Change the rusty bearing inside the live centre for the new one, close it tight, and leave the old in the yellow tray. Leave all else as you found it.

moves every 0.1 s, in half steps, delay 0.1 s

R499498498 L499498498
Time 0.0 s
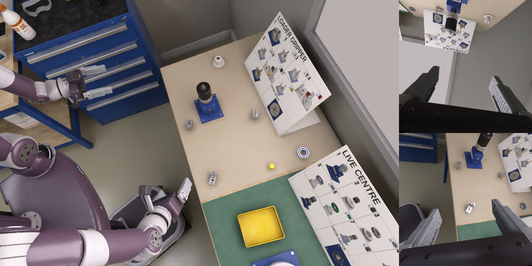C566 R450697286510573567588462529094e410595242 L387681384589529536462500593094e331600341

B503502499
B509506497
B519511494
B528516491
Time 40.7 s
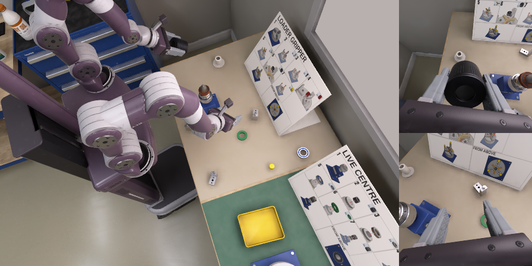C566 R495731366539573556582500443065e457622327 L449703431560574529528515405058e391596403

R424432551500482500500
R421438552502480501500
R418452550502480501500e453460510
R428488558502478501500e482486534 Le501500502
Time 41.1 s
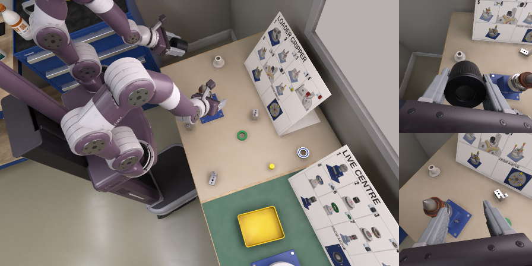C566 R481717377532573560589499454065e442610329 L449703431560574529528515405058e391596403

R445522566502478501500
R471542563501480502500
R490544550500486500500
R499538527502492499500
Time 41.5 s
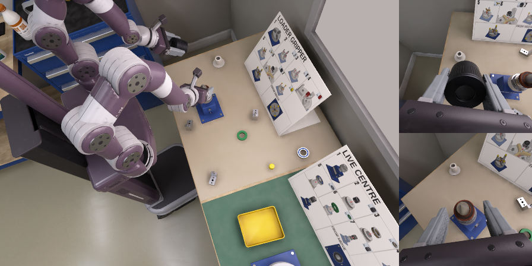C566 R470720390523573564594500467065e441612337 L449703431560574529528515405058e391596403

R498528509
R498514499
hold
R498500499500500500500
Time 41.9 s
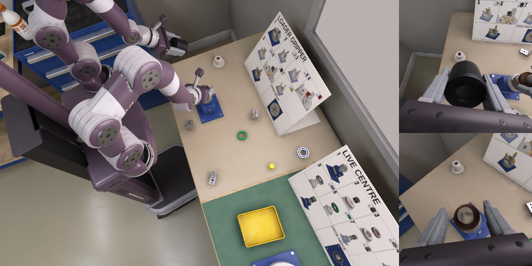C566 R470726394521573565595500470065e445617342 L449703431560574529528515405058e391596403

R500500500500500500460
R500498500500500500460
R499498498500500500460
R498498499500500500490
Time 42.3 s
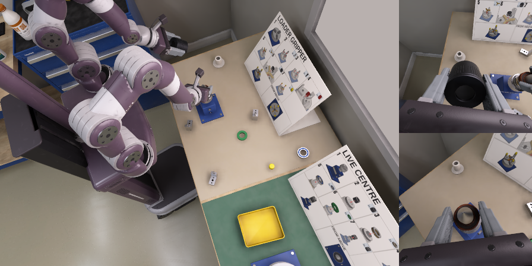C566 R470726394521573565595500470046e445618342 L449703431560574529528515405058e391596403

R498498499500500500490
R498498499500500500490
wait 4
R498474499
R499448496
R505424488500502500500
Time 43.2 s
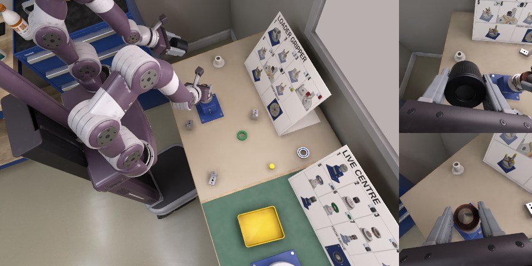C566 R470723394521573565595500470046e444616341 L449703432560574529528515405058e391596403

R516414475500506500500 L497496497
R540442448500516500500
R562480420500526500500
R570504405500530500500
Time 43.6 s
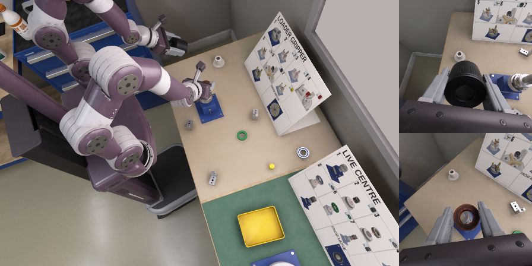C566 R476710386525573564593500463046e439605331 L449703431560574529528514405058e391596403

R571512399500532500500
R566518396498534499500
R560524396498534499500
R555526395498532499500
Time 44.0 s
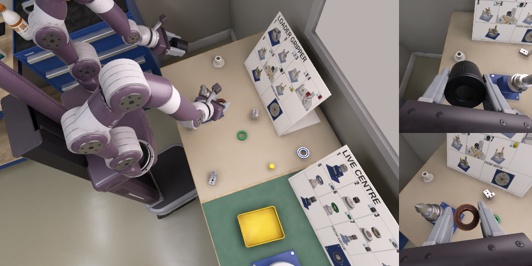C566 R490713366539573557582501443046e444606324 L449703431560574529528515405058e391596403

R552528391498532499500
R550528392498532499500
R548530390498534501500
R545528389498534501500
